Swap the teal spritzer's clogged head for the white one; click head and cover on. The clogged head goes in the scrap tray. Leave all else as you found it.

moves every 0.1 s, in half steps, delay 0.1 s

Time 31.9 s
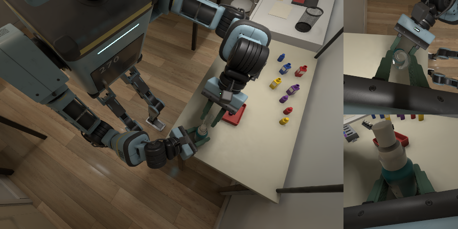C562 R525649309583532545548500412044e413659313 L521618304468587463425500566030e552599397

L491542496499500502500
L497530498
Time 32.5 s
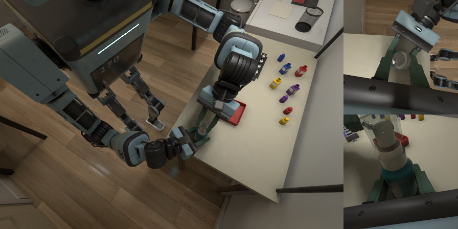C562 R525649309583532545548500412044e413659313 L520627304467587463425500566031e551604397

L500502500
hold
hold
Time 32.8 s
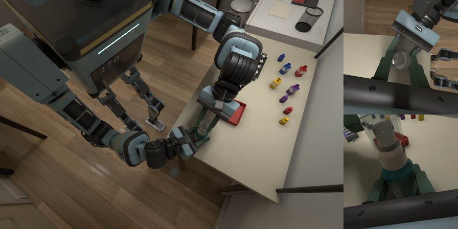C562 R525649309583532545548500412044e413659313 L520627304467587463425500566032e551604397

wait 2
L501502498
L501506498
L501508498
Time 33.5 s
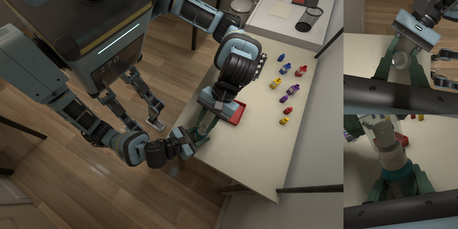C562 R525649309583532545548500412044e413659313 L520628304467587463425500566032e550605397

L500514500
L503514500
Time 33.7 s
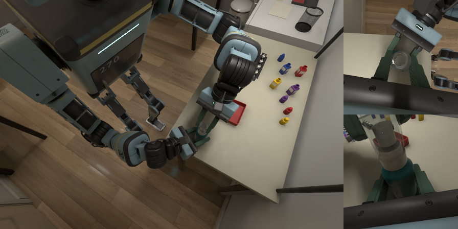C562 R525649309583532545548500412044e413659313 L520629304467587463425500566032e550605397

L503514500
L501516498
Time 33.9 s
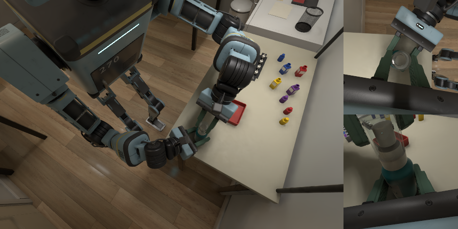C562 R525649309583532545548500412044e413659313 L520630304467587463425500566032e550606398

L501522498
L501526498
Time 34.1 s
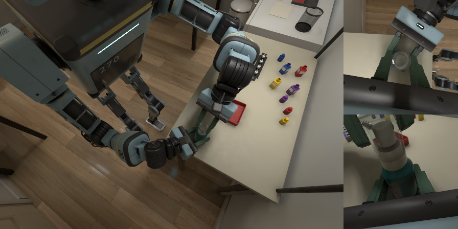C562 R525649309583532545548500412044e413659313 L520630304467586462425500566032e550606398

L501528498
hold
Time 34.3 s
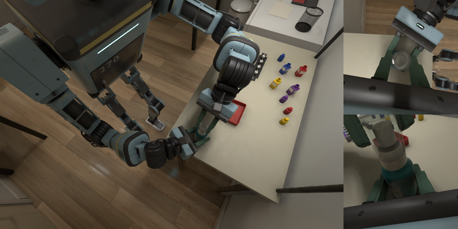C562 R525649309583532545548500412044e413659313 L520630304467586462425501566032e550606398

L501526498
hold
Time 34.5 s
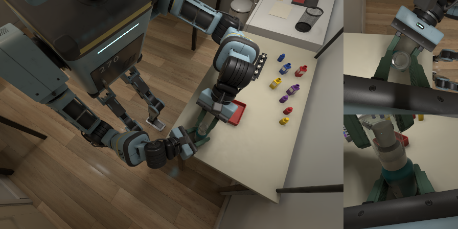C562 R525649309583532545548500412044e413659313 L520631304467586462425501566032e550607398

L501524498
L501518498
L501512498
L501504498
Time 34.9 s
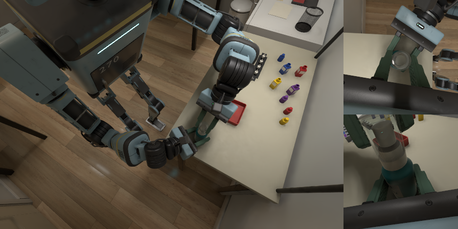C562 R525649309583532545548500412044e413659313 L520631304467586462425501566032e550607398

L501498498
L501496498
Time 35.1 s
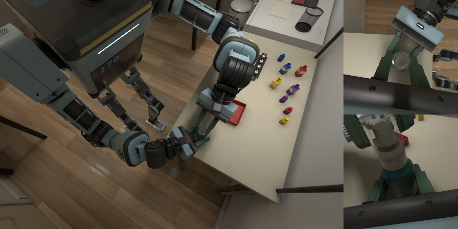C562 R525649309583532545548500412044e413659313 L520631304467586462425501566032e550607398

hold
hold
R499512502 L503498500502500501513
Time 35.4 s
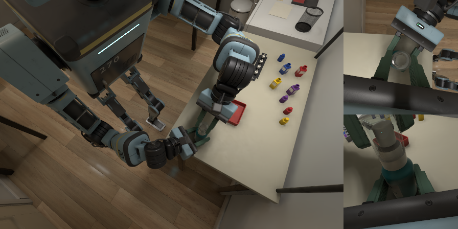C562 R525649309583532545548500412044e413659313 L519631304467587462425500566032e550607398

R499502502498500503513 L503500500502500501514
hold
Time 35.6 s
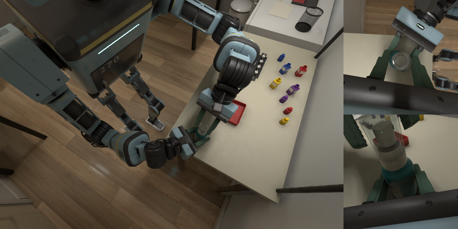C562 R525649309583533545548500412044e413659313 L520630304467586462425500566046e550606398

hold
hold
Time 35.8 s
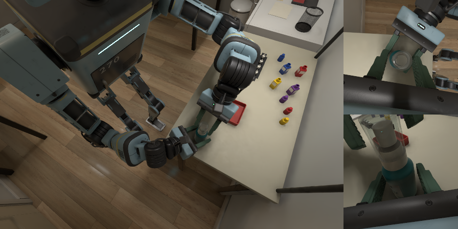C562 R525649309583534545548500412057e413659313 L520630304467587463425500566046e550606398

R497498498499500502507 L499500502500500500506
R484492491 L502486504
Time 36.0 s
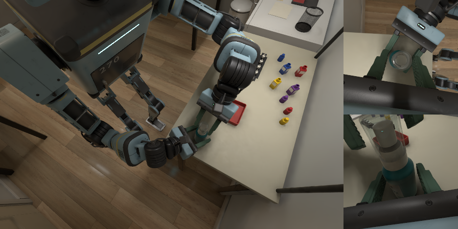C562 R525649309583534545548500412064e413659313 L520630304467587463425500566052e550606398

R468486483500500500514 L507466508500500500508e510476503
R446476472 L513444515
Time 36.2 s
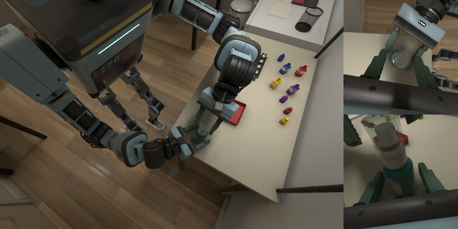C562 R523648308582535545548500412071e413659312 L520628304467587463425500566058e550606398

R431466462e459500478 L520430523
R429456461e461496475 L525426529
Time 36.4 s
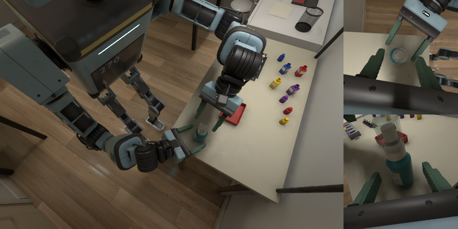C562 R516645304583534545548500412078e409659310 L522621306467587463425500566060e552602399

R436452466e466494472 L529432532
R449458474e475494476 L524450528
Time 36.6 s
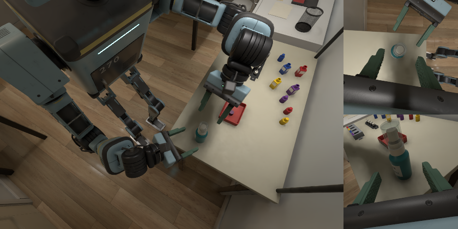C562 R508640300583534545548500412078e404659307 L525613309467587462425500566060e554598400

R466468482 L517464521
R484486491 L510484510501500498500
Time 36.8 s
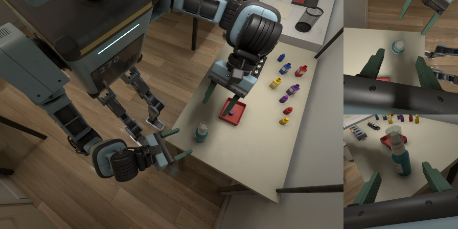C562 R503636298582535545548499412078e401658305 L527608312467587463425500566060e555595402

R497496498
L500500500
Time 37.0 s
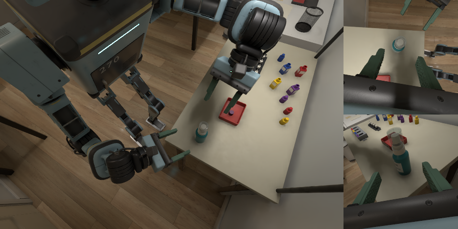C562 R502635297582535545548500412078e400658304 L528607313468587463425500566060e555594403

hold
hold
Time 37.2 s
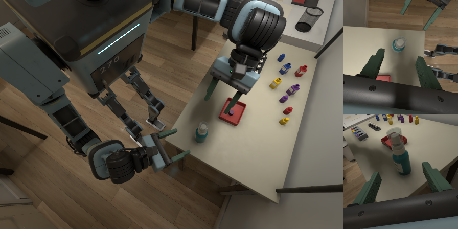C562 R502635297582535545548500412078e401658303 L528607313468587463425500566060e555594403

hold
hold
